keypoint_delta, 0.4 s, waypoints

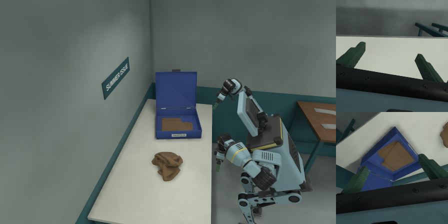R 400 921 1513, -33 93 16, -45 0 -89, 110. L 350 1087 1026, 0 100 0, -37 0 -93, 110. Base. Camera 1292, 0 55 84, 100 -1 0

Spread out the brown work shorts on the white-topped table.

R500500500 L500500500 B524520517
